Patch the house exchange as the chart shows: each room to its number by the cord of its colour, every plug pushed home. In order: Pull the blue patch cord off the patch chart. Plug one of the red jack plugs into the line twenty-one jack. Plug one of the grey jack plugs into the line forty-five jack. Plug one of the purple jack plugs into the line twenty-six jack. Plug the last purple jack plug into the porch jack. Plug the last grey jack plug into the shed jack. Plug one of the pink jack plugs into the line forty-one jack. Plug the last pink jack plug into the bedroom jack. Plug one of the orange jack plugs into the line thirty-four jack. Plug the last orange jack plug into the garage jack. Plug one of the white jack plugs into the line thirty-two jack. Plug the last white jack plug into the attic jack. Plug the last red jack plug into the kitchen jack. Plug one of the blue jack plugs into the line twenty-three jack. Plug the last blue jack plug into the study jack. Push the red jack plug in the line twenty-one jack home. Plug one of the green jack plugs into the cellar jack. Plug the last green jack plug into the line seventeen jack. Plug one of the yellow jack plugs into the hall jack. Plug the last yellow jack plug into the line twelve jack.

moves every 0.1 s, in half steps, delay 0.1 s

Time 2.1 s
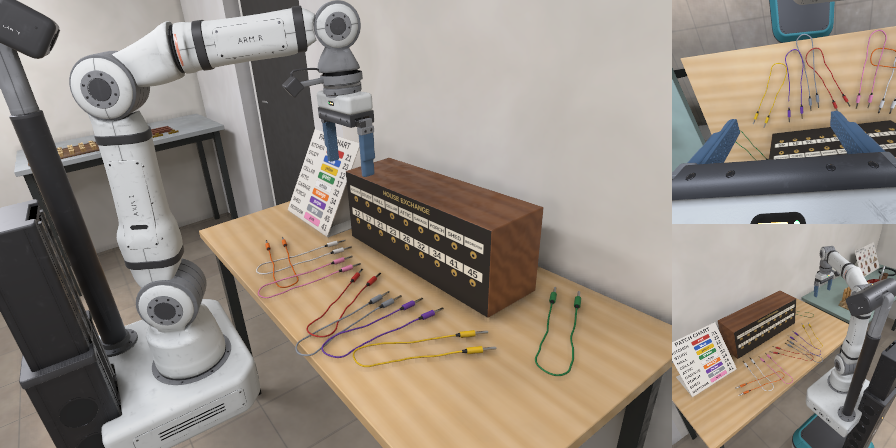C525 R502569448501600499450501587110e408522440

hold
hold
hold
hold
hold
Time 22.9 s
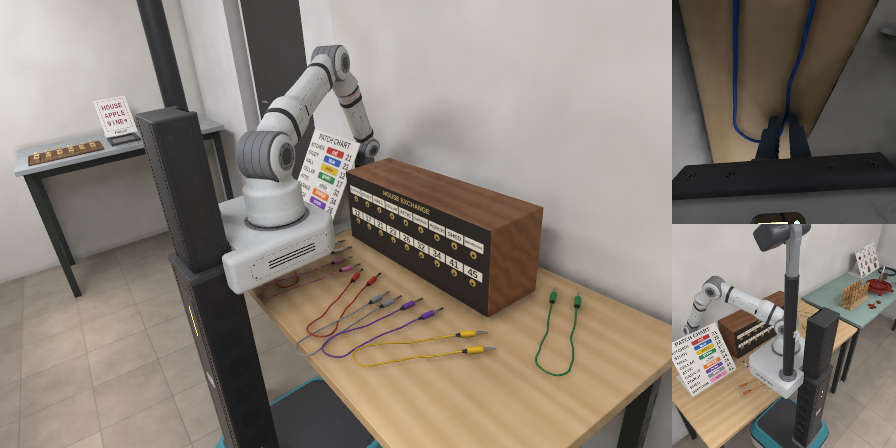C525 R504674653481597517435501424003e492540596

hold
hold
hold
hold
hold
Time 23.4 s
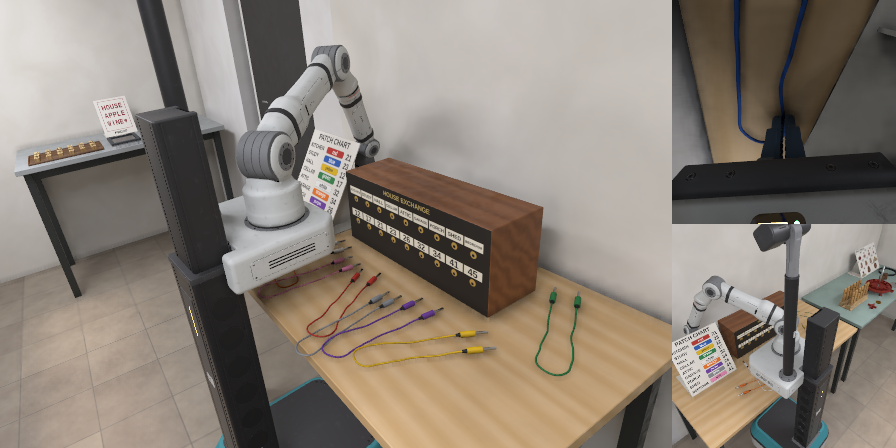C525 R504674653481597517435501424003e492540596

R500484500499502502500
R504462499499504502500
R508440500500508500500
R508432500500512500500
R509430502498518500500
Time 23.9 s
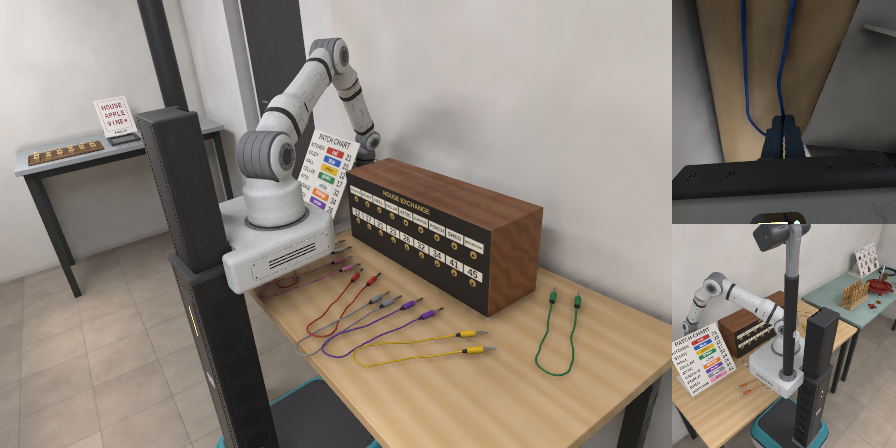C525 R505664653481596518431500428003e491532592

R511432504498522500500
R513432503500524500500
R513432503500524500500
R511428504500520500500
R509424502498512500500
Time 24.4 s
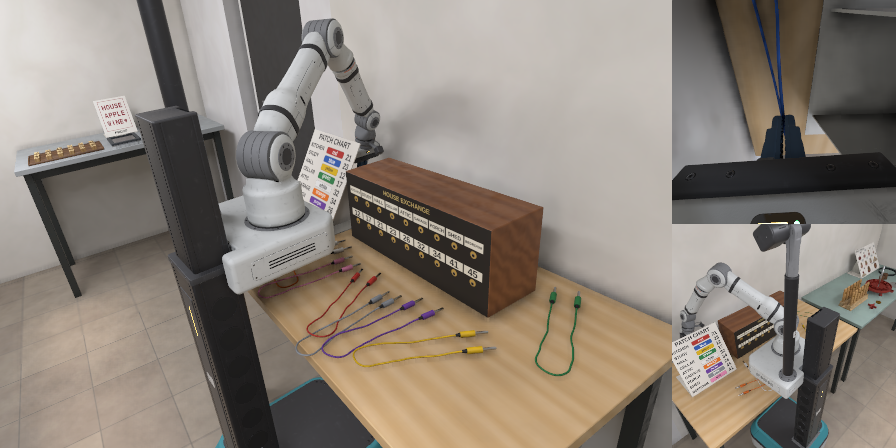C525 R508646655485596521418500443003e488520585

R507420503498506500500
R503416503
R500414502
R498412500500500500500
R496412501
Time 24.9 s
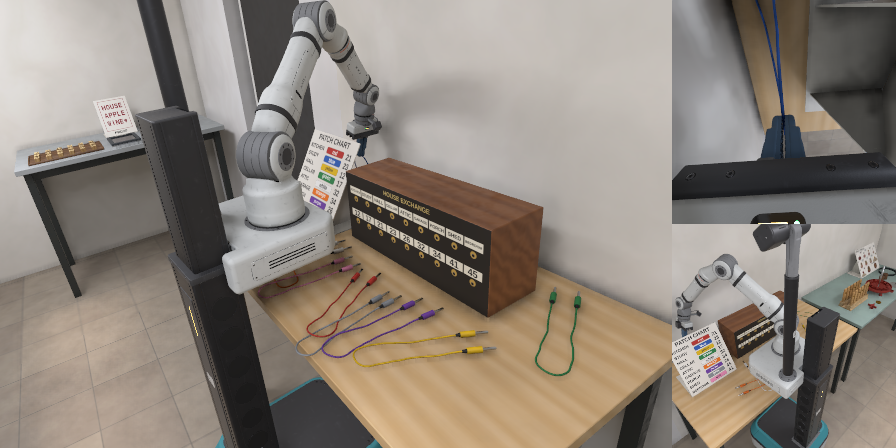C525 R509624655485597521416499446003e484509577

R496412501
R497410503500502500500
R495408503502504501500
R491404506502504501500
R491402506505506503500
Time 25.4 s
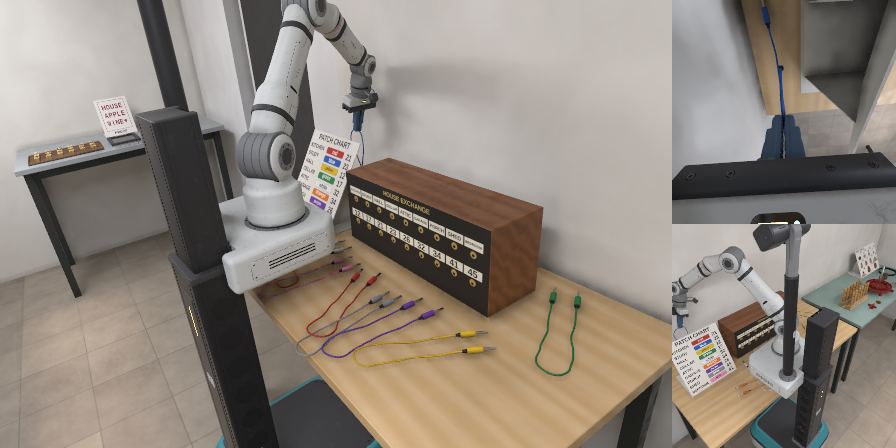C525 R508600656485596523415500448003e479500569

R490400509505508503500
R490400511505510505500
R488400511505510503500
R488400511507510503500
R485402516507510503500
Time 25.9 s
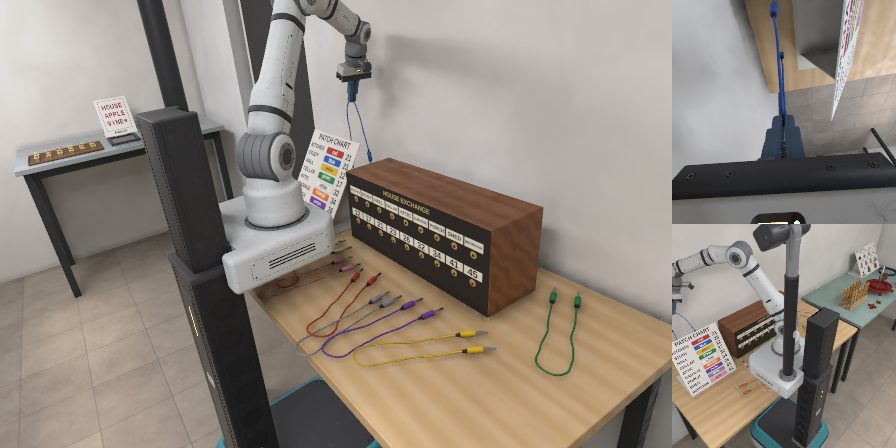C525 R505575659485595529411500455003e474493560

R480406521507512504500
R470420536507514504500
R460434549507514503500
R450454557507516503500
R445472564507516503500
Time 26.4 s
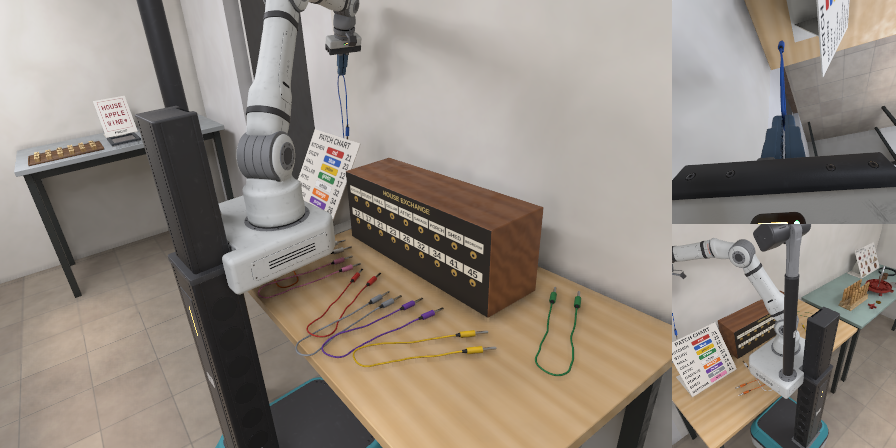C525 R496555669486592536406499466003e470492560

R444486567507516503500
R442494565506514501500
R436498558506514501500
R430498550504512501500
R423498533502510501500
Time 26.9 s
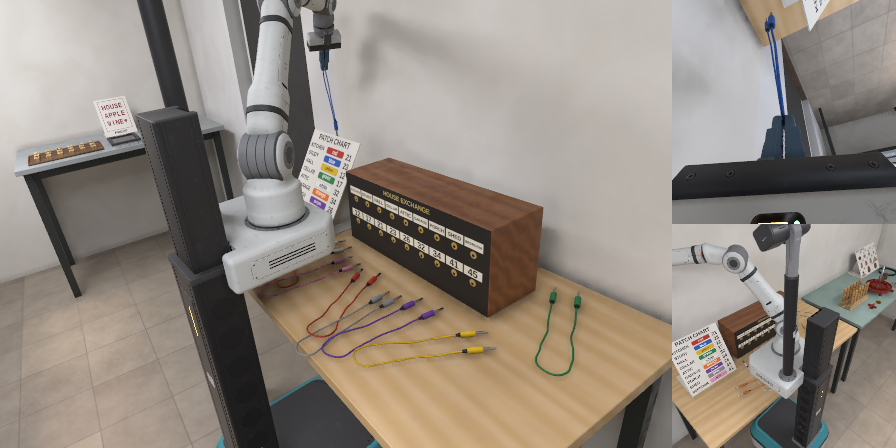C525 R479553684490590542402499479003e464496568

R420496517
R416498493498500499500
R418498474496498499500
R422500459494494499500
R428500449494492499500
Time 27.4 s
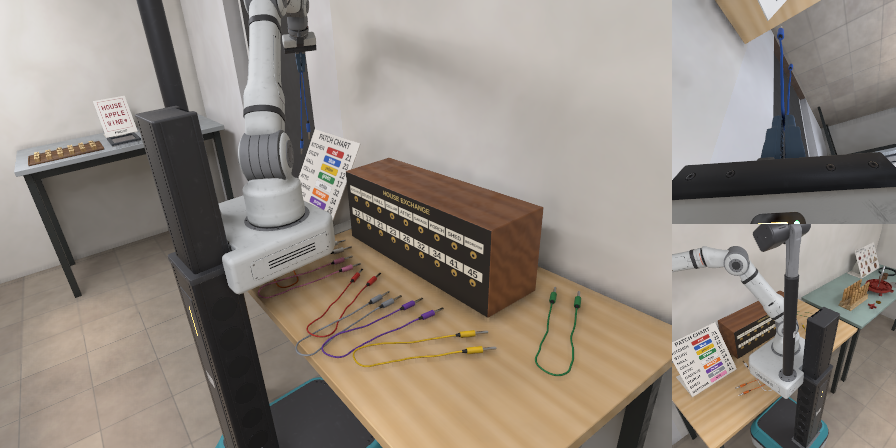C525 R459553681491591540402500479003e456493565

R431500444494492499500
R431500444491492498500
R429500445491490498500
R430500447492490500500
R431500444492492500500
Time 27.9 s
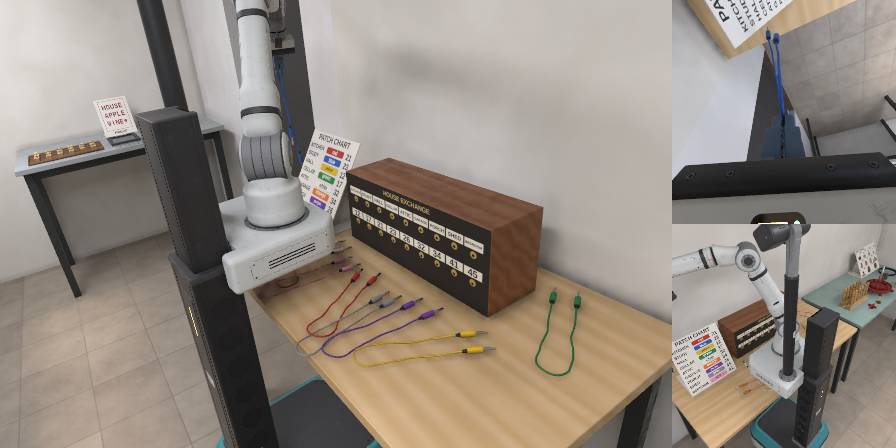C525 R441553667490593534404500472003e450487554

R433500444491492498500
R433500444493490497500
R431502444493490497500
R431500444491492498500
R434500448491492498500
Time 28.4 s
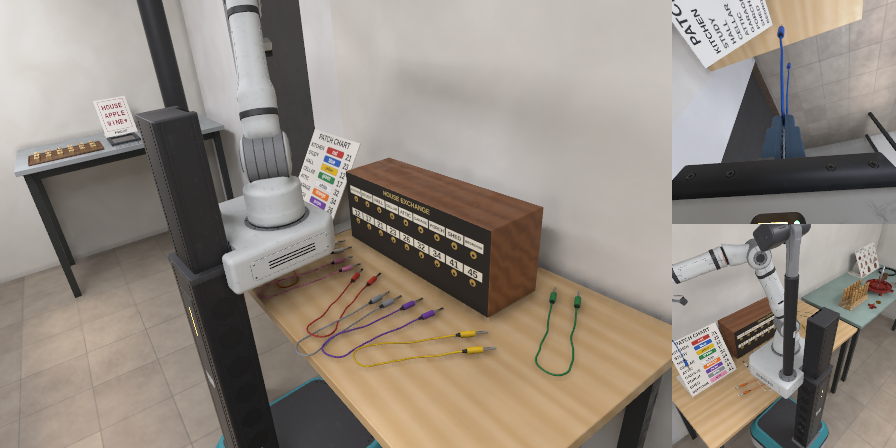C525 R423554652490596527406500465003e445484545

R447500457494492499500
R462500468496494499500
R480500484
R493500496
hold
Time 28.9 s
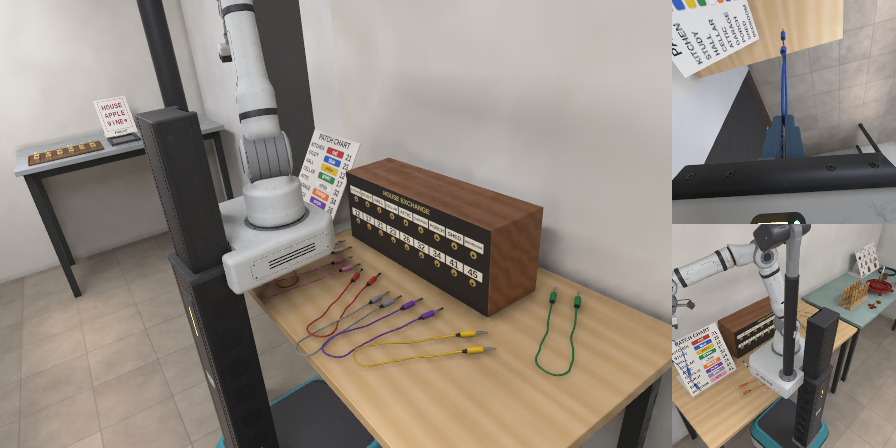C525 R414554645490597524408500461003e444483542

hold
hold
hold
hold
hold
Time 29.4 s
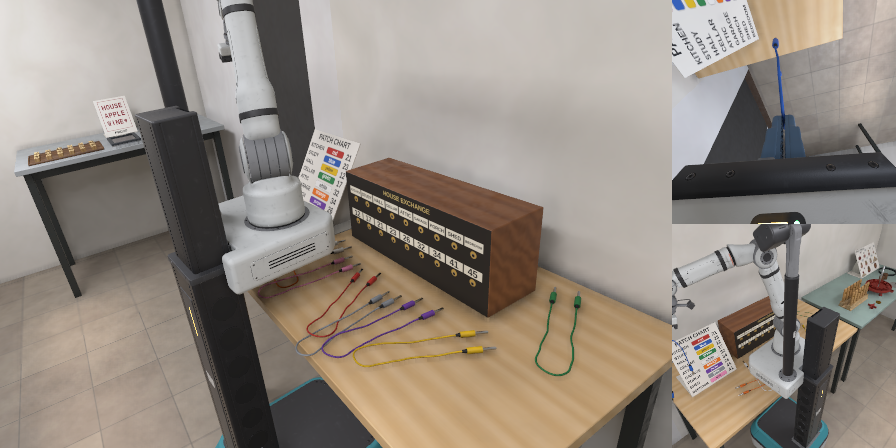C525 R414554645489597524408500461003e444483542

hold
hold
hold
hold
hold
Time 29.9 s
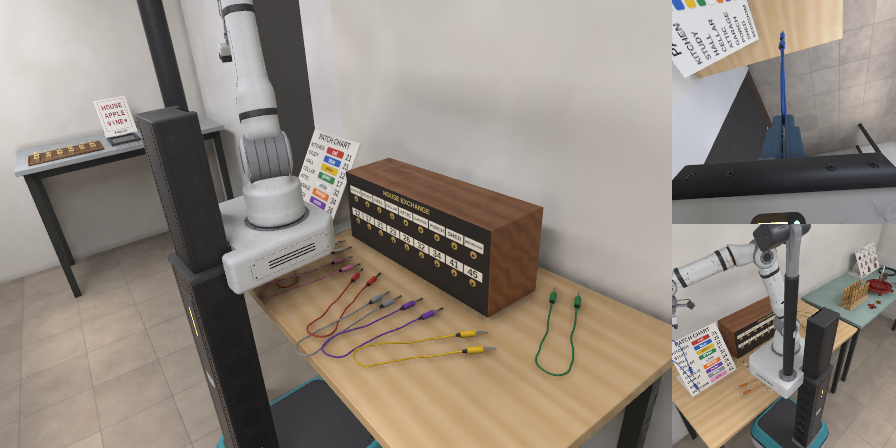C525 R414554645489597524408500461003e444483542

hold
hold
hold
hold
hold
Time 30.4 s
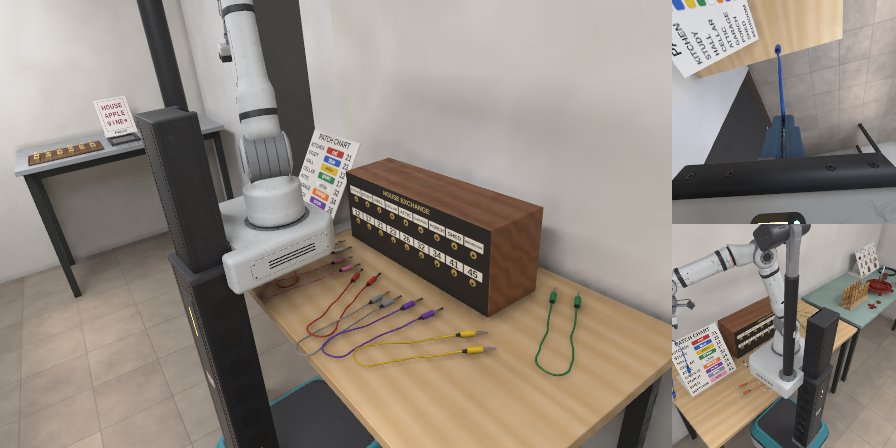C525 R414554645489597524408500461003e444483542

hold
hold
hold
hold
hold
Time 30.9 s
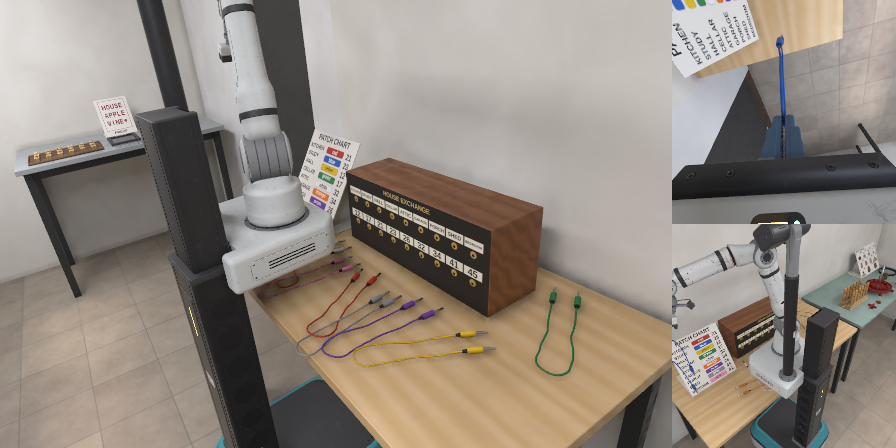C525 R414554645489597524408500461003e444483542

hold
hold
hold
hold
hold
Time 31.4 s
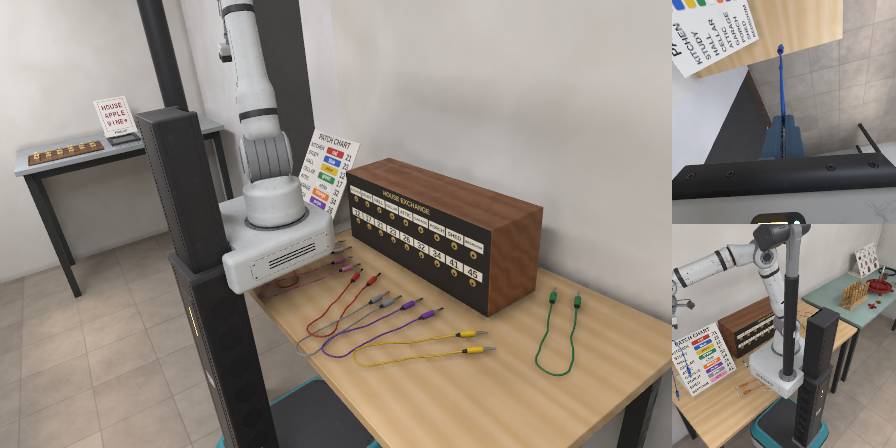C525 R414554645489597524408500461003e444483542

hold
hold
hold
hold
hold
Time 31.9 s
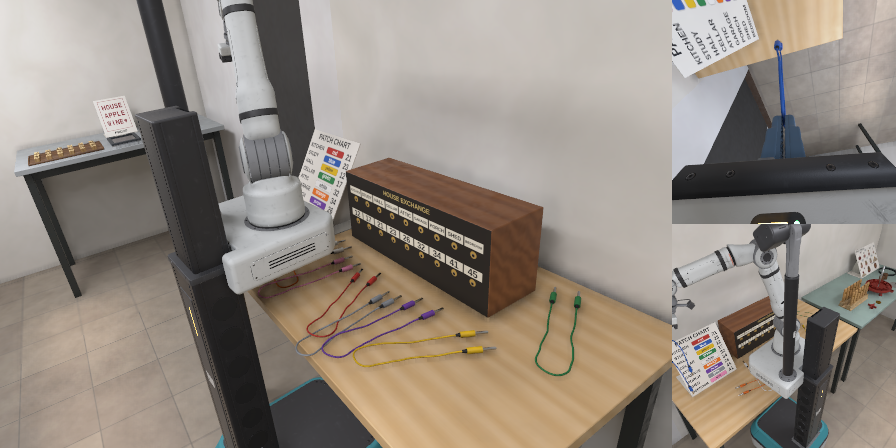C525 R414554645489597524408500461003e444483542

hold
hold
hold
hold
hold
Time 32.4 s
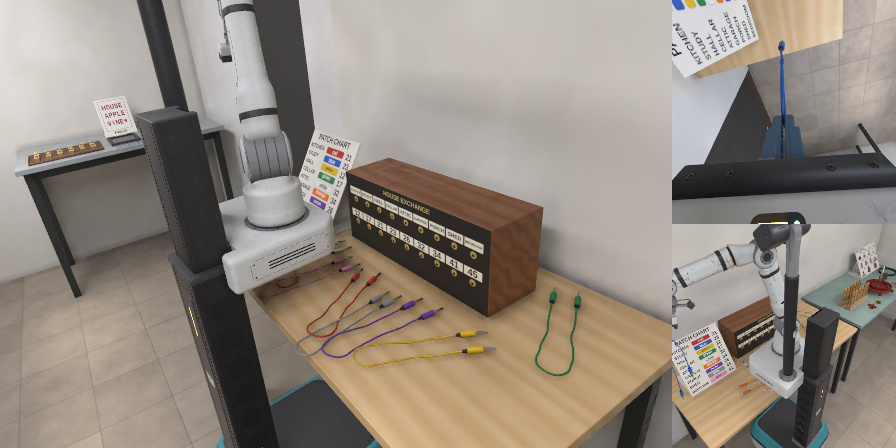C525 R414554645489597524408500461003e444483542

hold
hold
hold
hold
hold
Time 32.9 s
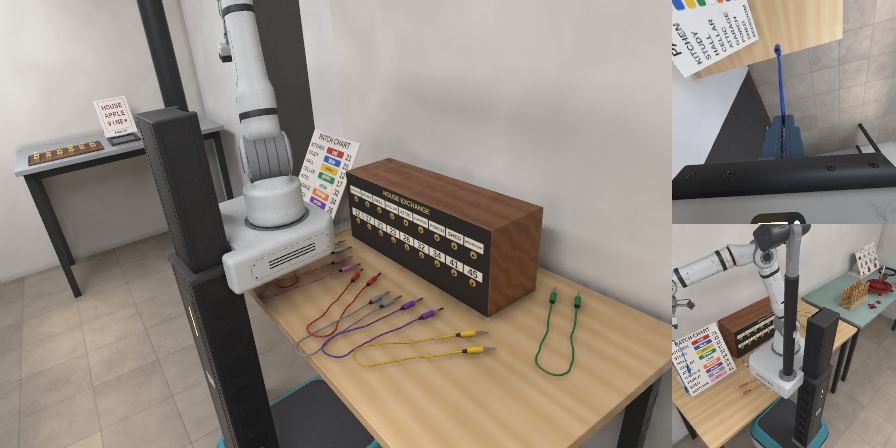C525 R414554645489597524408500461003e444483542

hold
hold
hold
hold
hold
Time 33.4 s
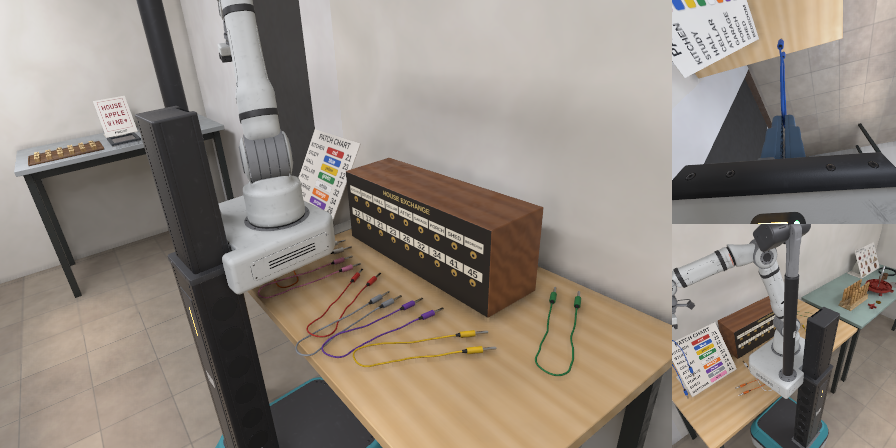C525 R414554645489597524408500461003e444483542

hold
hold
hold
hold
hold
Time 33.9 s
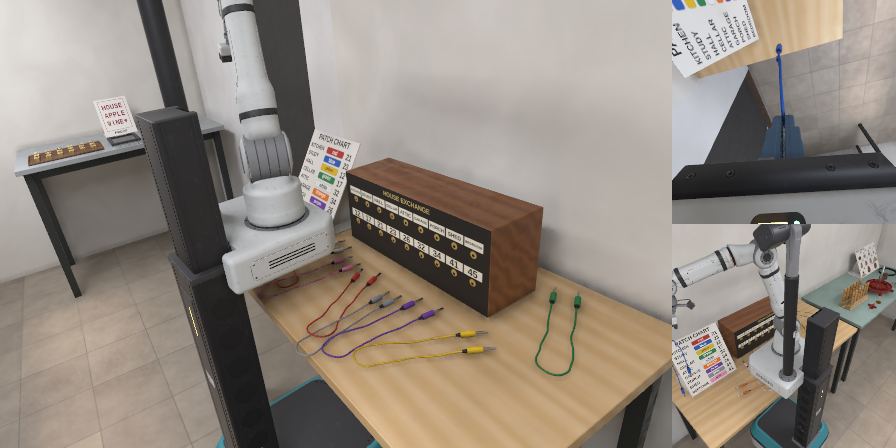C525 R414554645489597524408500461003e444483542

hold
hold
hold
hold
hold
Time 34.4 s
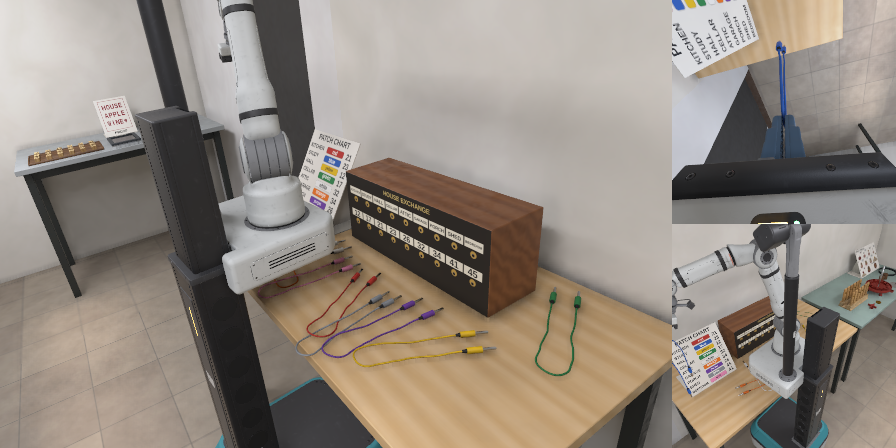C525 R414554645489597524408500461003e444483542

hold
hold
hold
hold
hold
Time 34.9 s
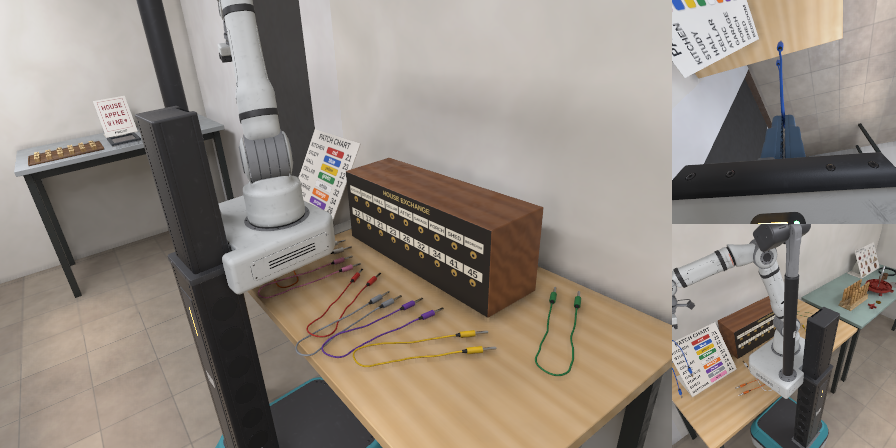C525 R414554645489597524408500461003e444483542

hold
hold
hold
hold
hold
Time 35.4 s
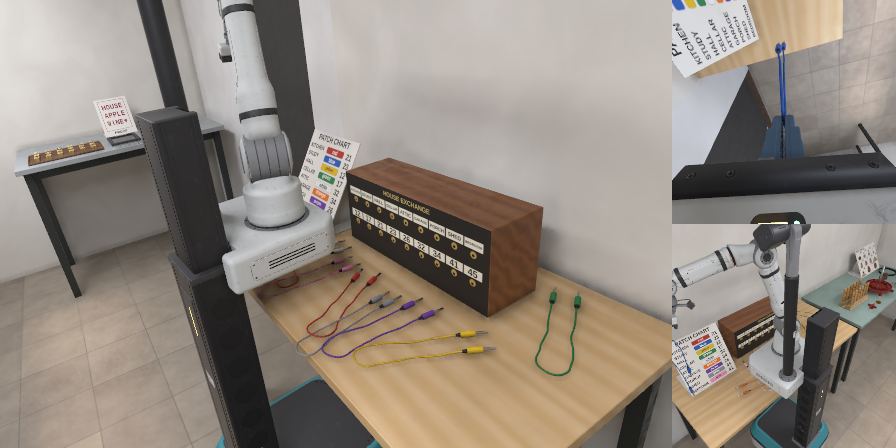C525 R414554645489597524408500461003e444483542

hold
hold
hold
hold
hold
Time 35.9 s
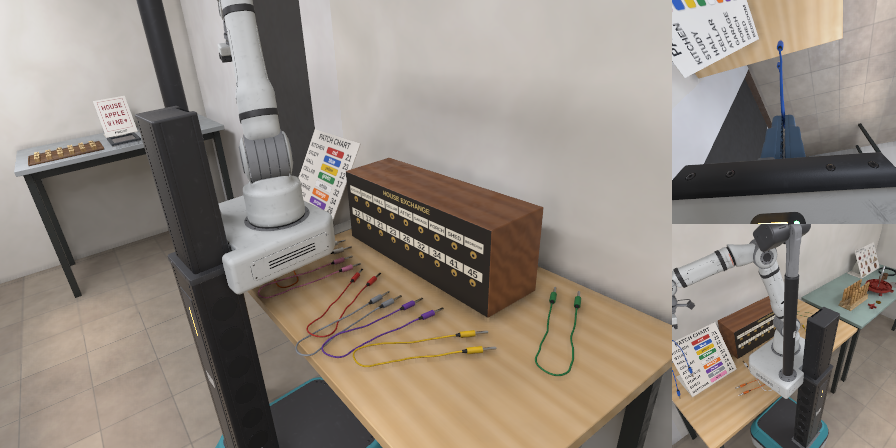C525 R414554645489597524408500461003e444483542

hold
hold
hold
hold
hold
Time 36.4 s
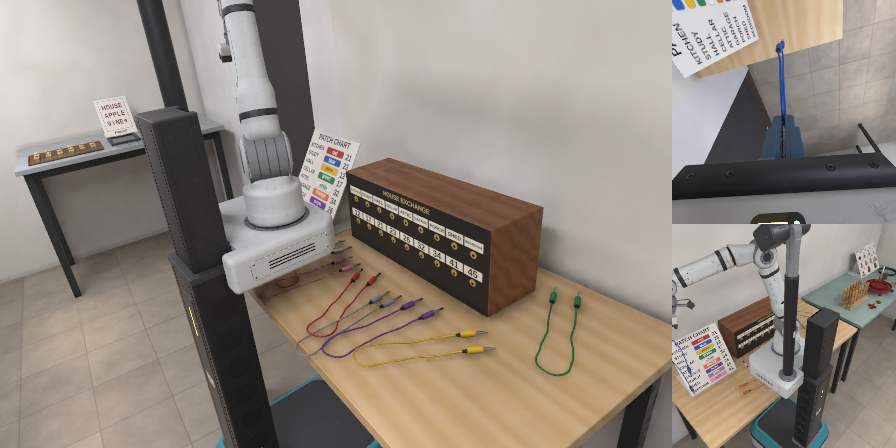C525 R414554645489597524408500461003e444483542

hold
hold
hold
hold
hold
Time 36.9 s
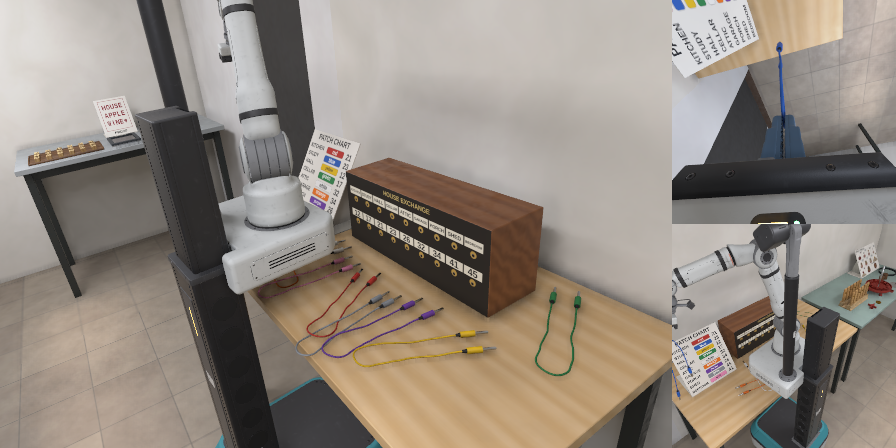C525 R414554645489597524408500461003e444483542

hold
R504506493500492500500
R509514486500484500500
R515520478500474500500
R518526473500468500500
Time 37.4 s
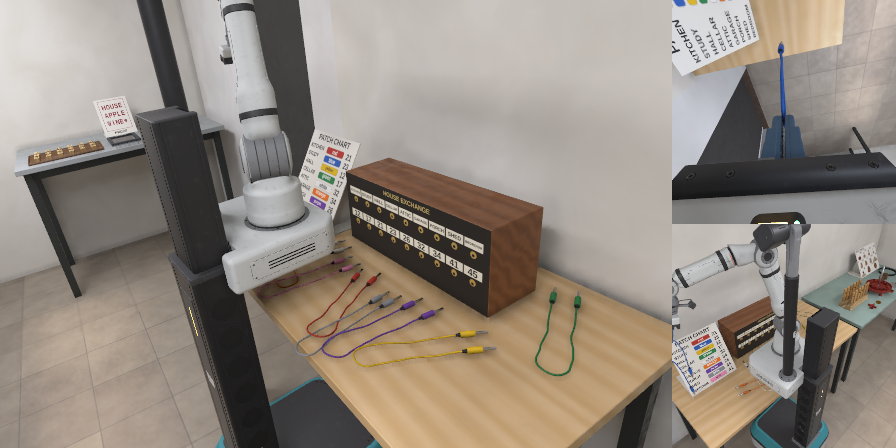C525 R416556643487597522413500452003e445482540

R519528469500464500500
R521530468500462500500
R519530469500462500500
R519530469500464500500
R519530469500464500500
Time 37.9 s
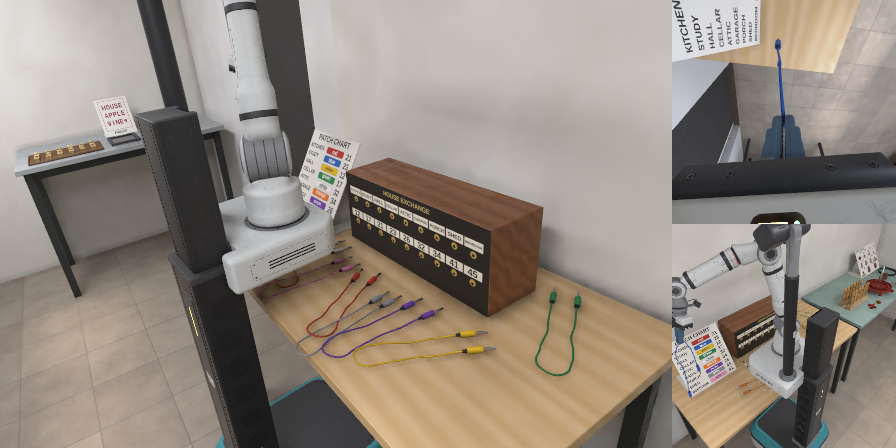C525 R421564635481597517433500426003e447481536

R521530468500462500500
R522530470500462500500
R519530469500462500500
R515532468500464500500
R513538466500464500500
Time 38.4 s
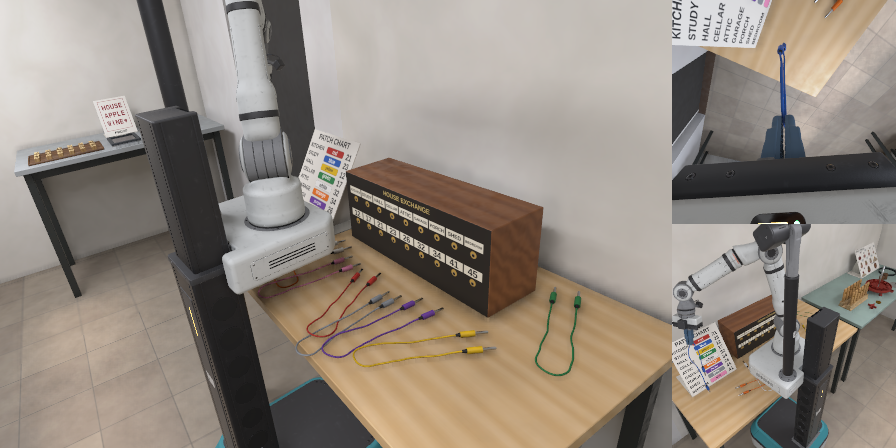C525 R427572627476597510462500408003e449481535

R500552465500464500500
R488564466500466498500
R473574465499470496500
R463578466499476496500
R458580469500480498500
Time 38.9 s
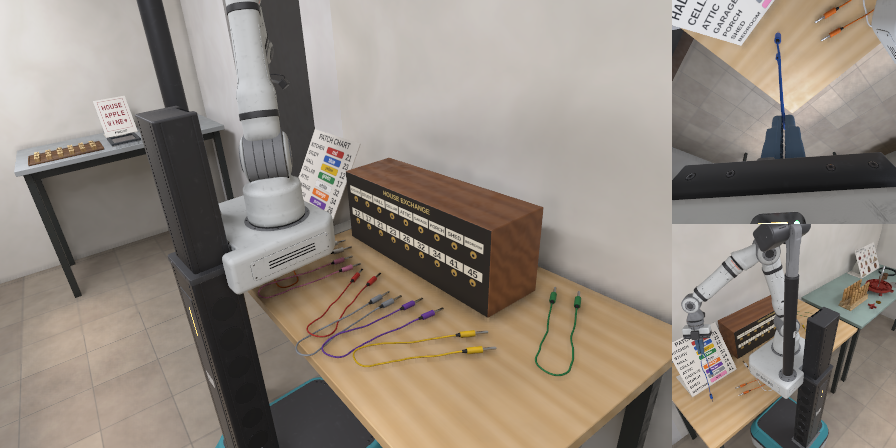C525 R423589618476597503489500401003e447482538

R456578469500480498500
R458578471500480498500
R458578471500482498500
R456578471500484498500
R457576473501486498500
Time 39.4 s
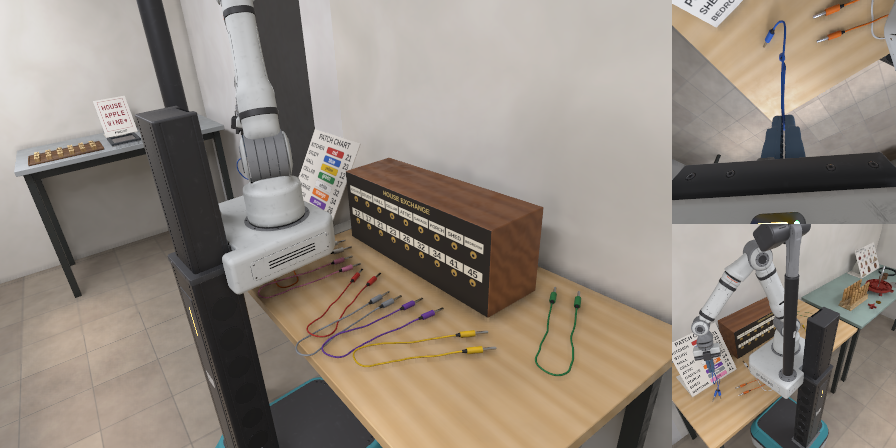C525 R411610610478598498506499400003e441485549

R458576477501486498500
R458576477500488498500
R456578480500490498500
R457578482501494498500
R458576481502494500500
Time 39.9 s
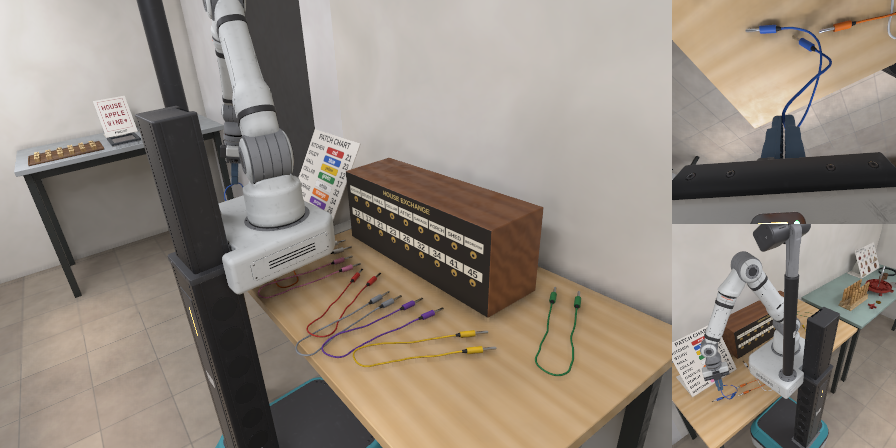C525 R400631604481598497516500401003e430493561

R458576481500494500500
R459576483500496500500
R457576484501496498500
R461574485501496498500
R466572487500496500500
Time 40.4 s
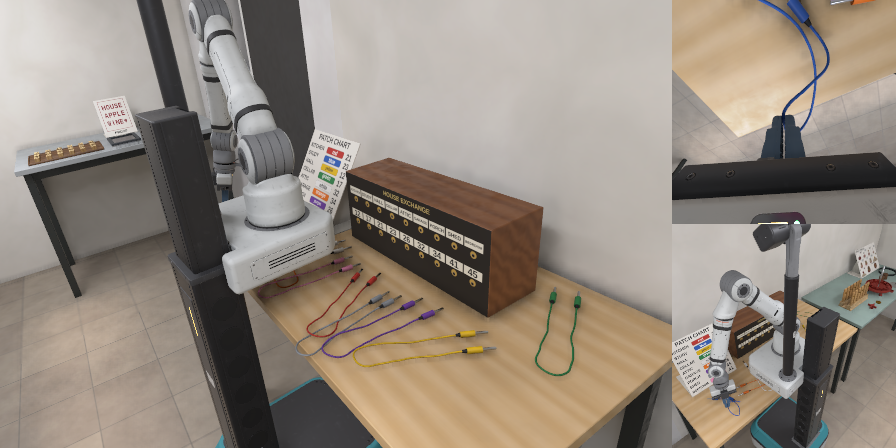C525 R390651599483599496520500402003e417506573

R471568492
R476564495
R483558496
R487556497
R489550498502498500500
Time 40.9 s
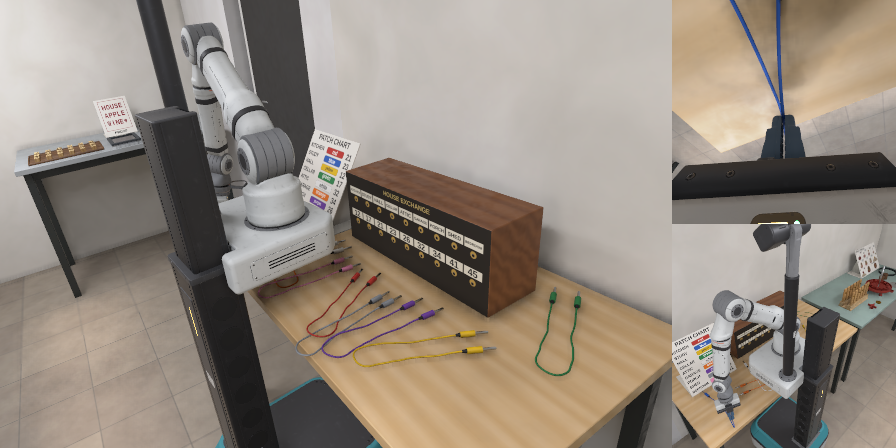C525 R384668597483598496521499402003e407519581

R490540500
R494522499
R498508500500500502513
hold
hold
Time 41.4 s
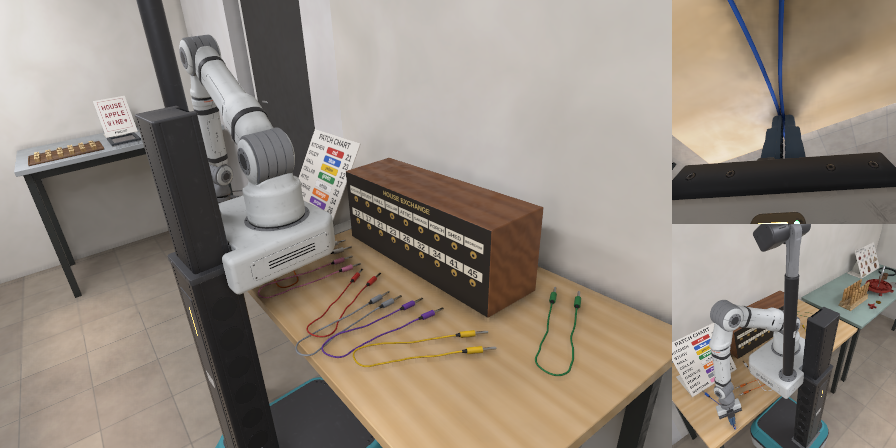C525 R383673597483598496522500402004e404524583

hold
R500496500
R500480500
R502458500500504500508
R512438499498512500500
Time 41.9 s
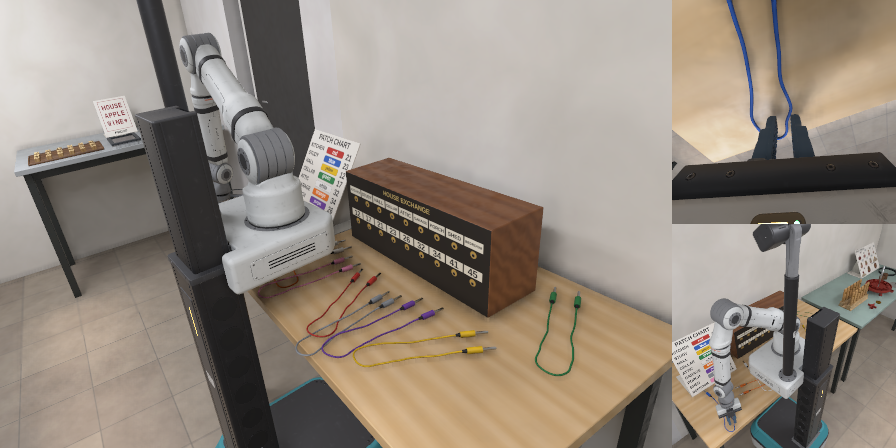C525 R383669597483598496521500402024e406520581

R522430499499522502500
R529432499499530504500
R533440498499534506500
R534444498499536506500
R534446498499536506500
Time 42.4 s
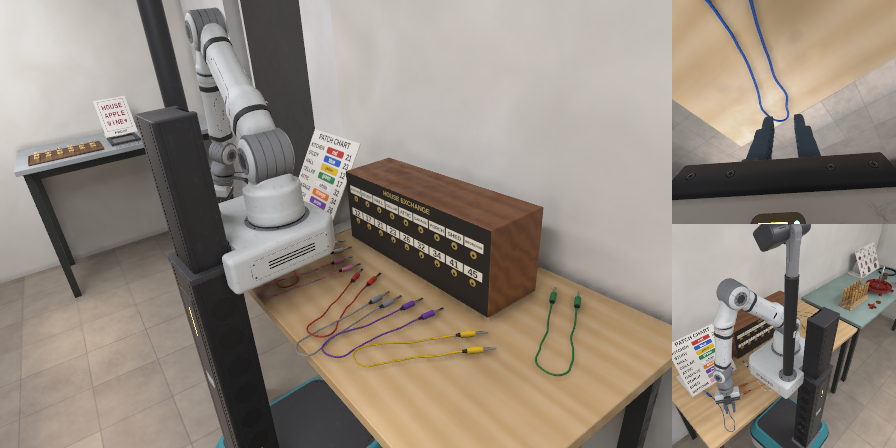C525 R390652597478598501495500400024e417506573

R531450499501534506500
R529454499501530504500
R523464501500524502500
R515476501500516502500
R508490498500508502500
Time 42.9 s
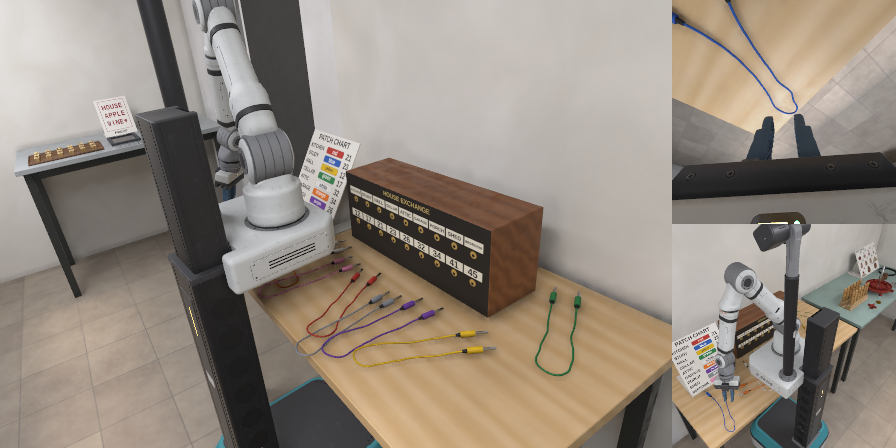C525 R396642597476597507472500404024e425498566

R502496500
hold
R500500500
R502498501
R516486506500506500500
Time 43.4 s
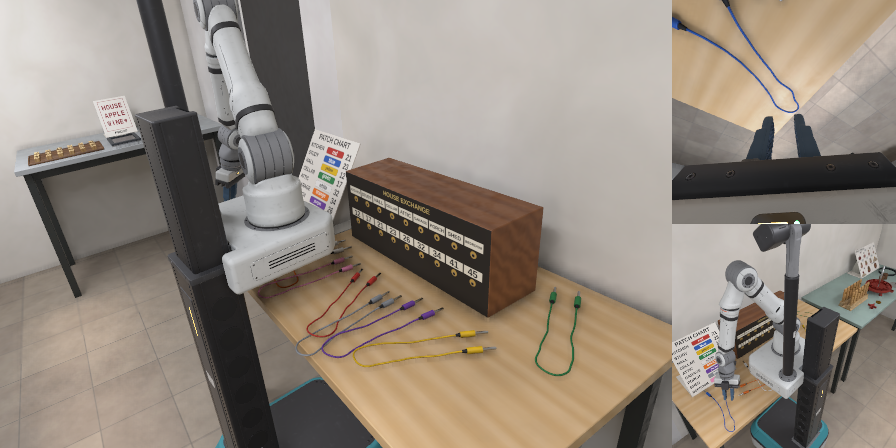C525 R397641597475597508470500405024e426496565

R532468513500514500500
R552448520500522500500
R568434527500526500500
R578426533500530502500
R580424532500532502500
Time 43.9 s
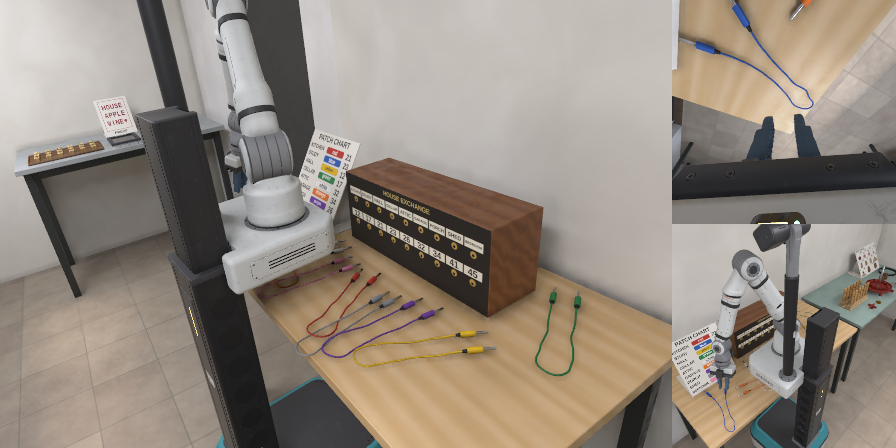C525 R411627604476596513452500412024e438488554

R578424533500532500500
R578424535500532500500
R578424535502532500500
R580424532502532500500
R581426530502534500500
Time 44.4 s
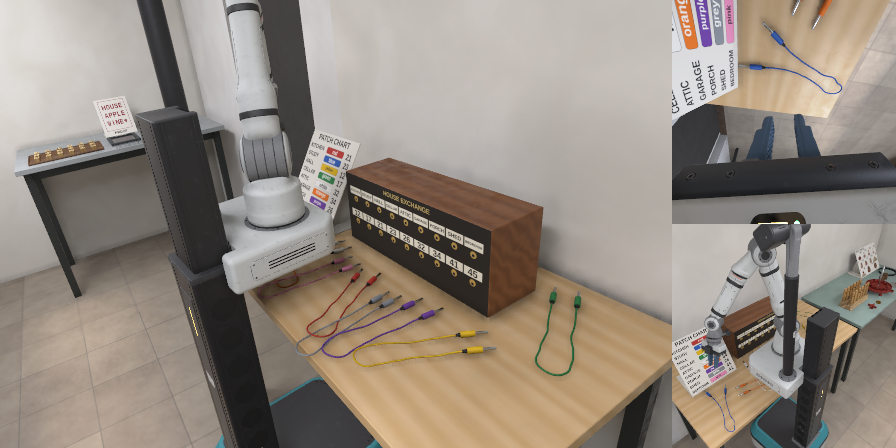C525 R431607613479596521429500429024e449482538

R586428525500536502500
R590432516502536501500
R594438506502538501500
R596446496504538499500
R598452489504538499500
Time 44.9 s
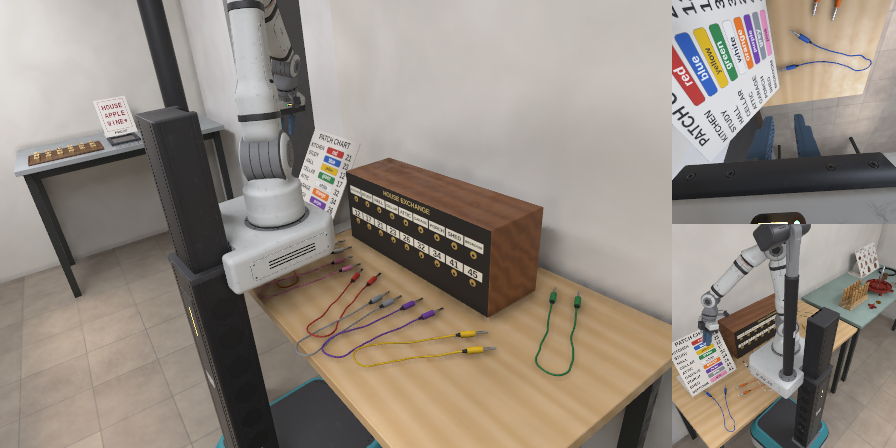C525 R455590616486595529410500456024e453479525

R598460479504540501500
R598468471504540501500
R598476462504540501500
R599480458504540499500
R600486452506540499500
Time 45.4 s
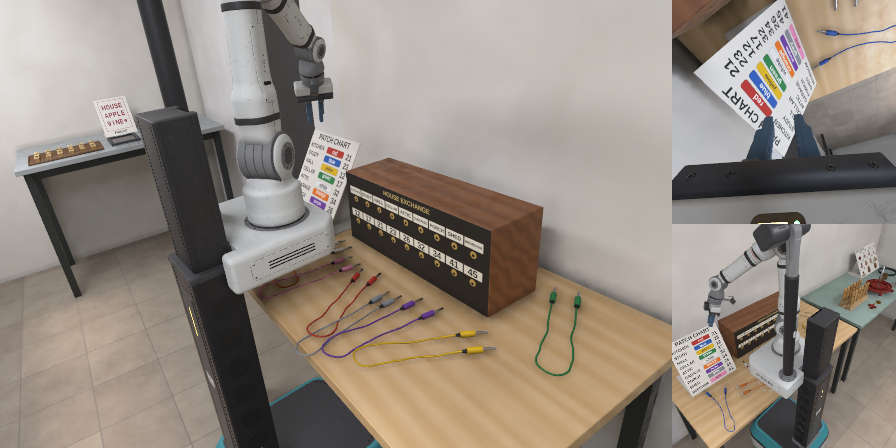C525 R481582608496593536400500490024e451478514

R599488448506538499500
R598488444506538499500
R597488440506538499500
R593490435505540497500
R588492430505538497500
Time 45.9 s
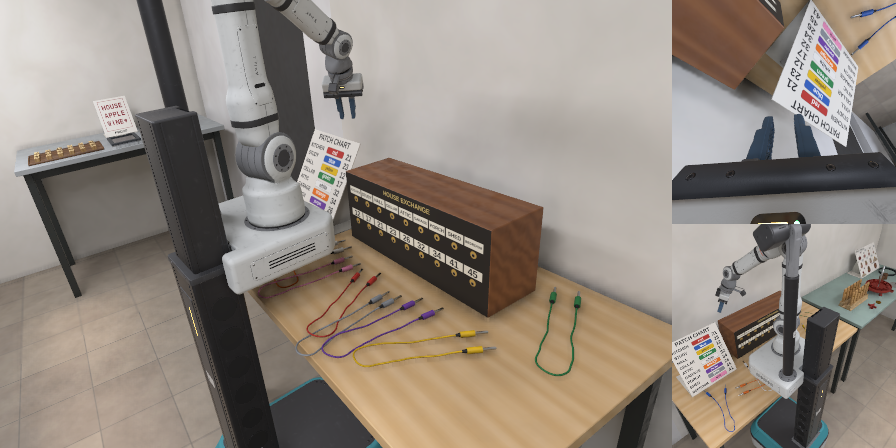C525 R507579593510591540403500525024e447478509

R585494424505538497500
R582494421505536497500
R577496416505536497500
R571498411505534495500
R568498408503532495500
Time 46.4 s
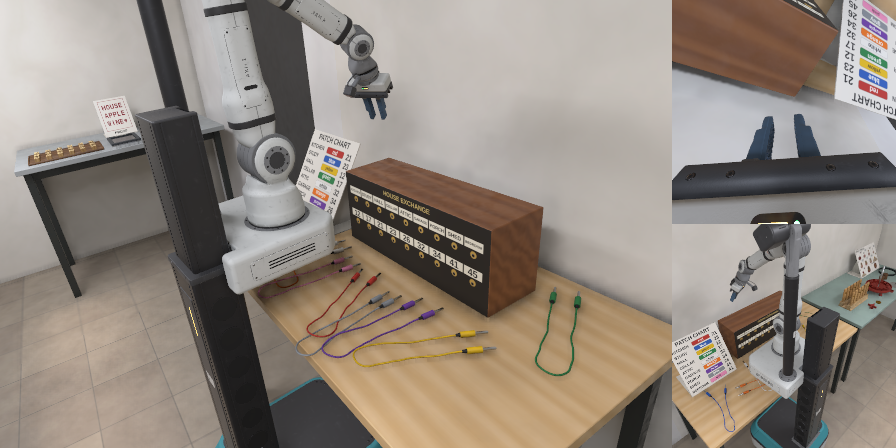C525 R527577572525589539416500554024e443479508

R564500405503532495500
R561500403505532495500
R559502402505532495500
R561502401503530493500
R561502401503530493500
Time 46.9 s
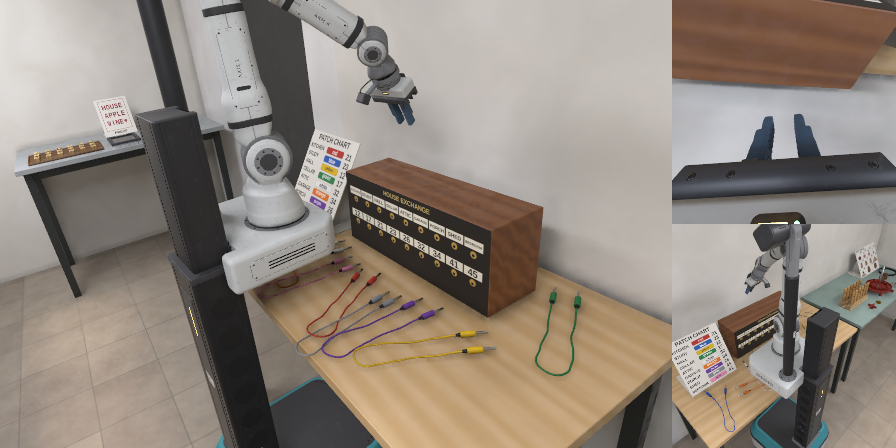C525 R544577547538586534434500575024e443479511

R561500401503530493500
R559500402503532493500
R559500404503530493500
R555502411503528493500
R543502430501522496500
